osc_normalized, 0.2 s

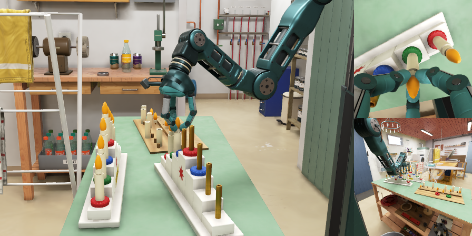R 472 251 164, -2 -1 -100, -56 -83 2, 8, tips 0 -12 150, 10 6 151, -11 6 151. Base. Camera 343 1350 479, 11 -96 -25, -99 -12 1

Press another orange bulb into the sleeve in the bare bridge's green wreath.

[0.001, 0.003, 0.029, 0.000, 0.000, 0.000, 0.91, 0.000, -0.031, 0.021, 0.042, 0.022, 0.042, -0.040, 0.023, 0.042, 0.000, 0.000, 0.000]
